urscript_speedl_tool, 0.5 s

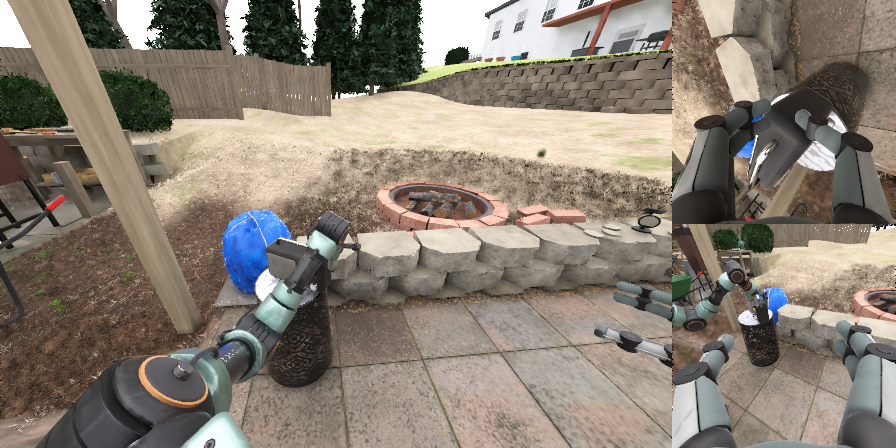R 426 275 232, -55 21 81, 83 0 56, 113, tips 0 -65 146, 12 64 147, -12 65 147. L -12 473 633, -2 82 57, -12 56 -82, 26, tips 0 21 143, 12 -22 145, -12 -22 145. Head 40 28. Camera 1107, 0 47 88, 100 0 0

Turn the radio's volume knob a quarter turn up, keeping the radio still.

speedl(in_tool([0.000, 0.000, 0.001, 0.00, 0.00, 0.00]), a=5) # right
rq_move(26) # right
set_thumb([0.000, 0.000, 0.000]) # right
set_index([0.000, 0.000, 0.000]) # right
set_middle([0.000, 0.000, 0.000]) # right
speedl(in_tool([-0.193, -0.069, -0.091, -0.25, 0.31, 0.37]), a=5) # left
rq_move(194) # left
set_thumb([0.000, 0.002, 0.002]) # left
set_index([0.000, -0.001, 0.001]) # left
set_middle([0.000, 0.000, 0.001]) # left
set_head([0.00, 0.00])
